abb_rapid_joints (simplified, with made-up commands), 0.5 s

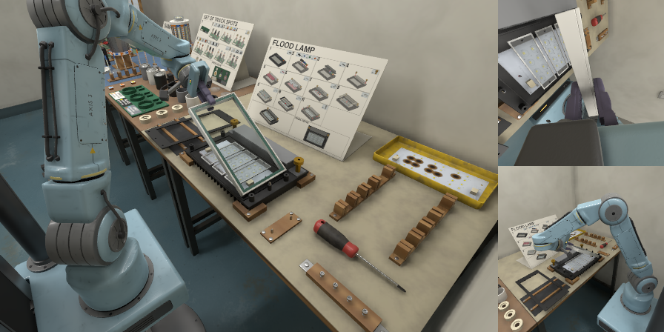R joints -48 23 -14 101 -78 116 8, 440 132 180, 0 -84 -54, -4 -54 84, 17. Torso joints 337. Base. Camera 99 -479 499, 48 63 -61, 78 -63 -3
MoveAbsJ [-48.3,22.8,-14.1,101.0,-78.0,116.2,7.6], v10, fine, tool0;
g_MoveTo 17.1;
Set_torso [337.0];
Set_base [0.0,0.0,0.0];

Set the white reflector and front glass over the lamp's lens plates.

MoveAbsJ [-51.7,32.3,-15.3,101.2,-82.8,121.0,10.4], v100, fine, tool0;
g_MoveTo 0.0;
Set_base [0.0,-0.1,0.0];
